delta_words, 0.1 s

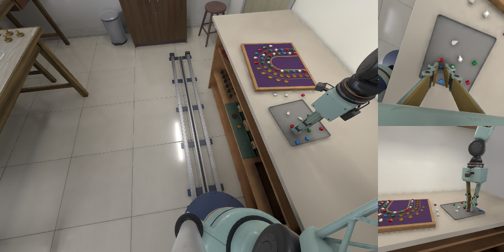R 500 595 307, 0 100 0, 89 0 45, 20. Base. Camera 625, 0 88 47, 100 0 0

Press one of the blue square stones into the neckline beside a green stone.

R up 1 tipaway 0 B500500500
